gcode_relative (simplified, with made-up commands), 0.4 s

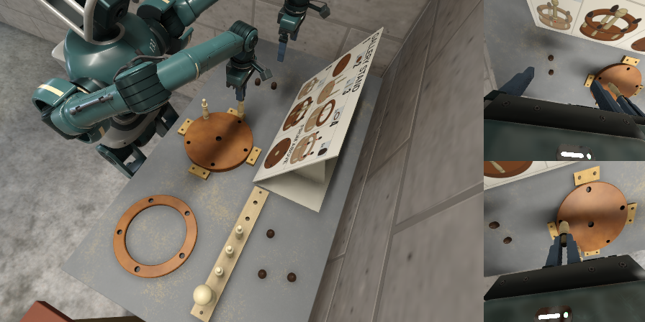R 381 120 186, 0 -1 -100, 1 -100 1, 10. L 448 329 250, -1 0 -100, 0 -100 0, 110. Base. Camera 637 -426 820, -20 45 -87, 90 44 2

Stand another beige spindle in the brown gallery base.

T1 G91 G1 X-5.9 Y11.1 Z-12.1 A0.0 B0.0 C0.0 S0.1
